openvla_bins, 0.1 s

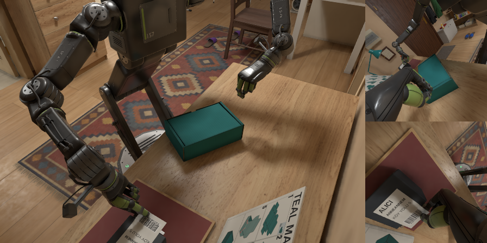R -105 244 729, 81 55 19, -41 32 85, 0, tips 16 39 124, 17 54 126, 6 43 74, -10 40 66, -22 39 60. L 223 -103 1022, -16 80 58, 86 -17 47, 0, tips 17 -42 122, 24 -50 126, 6 -49 124, -10 -41 61, -21 -40 55. Base. Camera 752, -3 -75 -67

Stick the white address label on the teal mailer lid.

128 128 128 128 128 128 1 129 127 127 128 127 128 128 128 128 128 128 128 128 128 128 128 128 128 128 128 128 0 128 128 128 128 128 128 128 128 128 128 128 128 128 128 128 128 128 128
